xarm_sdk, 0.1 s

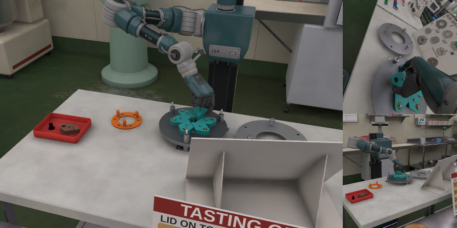R 430 -7 76, -5 -3 -100, 42 91 -5, 27, tips 15 18 124, 15 75 125, 6 45 62, -10 43 55, -22 42 51. Base. Camera 1509 176 718, -82 -23 -52, -28 96 2
arm.set_servo_cartesian([430.3, -6.9, 76.4, -177.3, -1.8, 154.9])
arm.set_gripper_position(238)
arm.move_thumb(14.9, 18.3, 124.2)
arm.move_index(14.9, 75.4, 125.2)
arm.move_middle(6.1, 44.8, 62.4)
arm.move_ring(-10.4, 43.3, 55.4)
arm.move_little(-22.1, 42.1, 50.8)
base.move(0.0, 0.0, 0.0)

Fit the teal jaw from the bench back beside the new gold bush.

arm.set_servo_cartesian([431.5, -7.9, 75.1, -177.6, -1.5, 154.9])
arm.set_gripper_position(103)
arm.move_thumb(16.1, 37.8, 120.2)
arm.move_index(17.1, 56.2, 121.2)
arm.move_middle(6.1, 44.9, 62.3)
arm.move_ring(-10.2, 42.8, 55.5)
arm.move_little(-21.4, 41.4, 50.9)
base.move(-0.1, 0.1, 0.0)
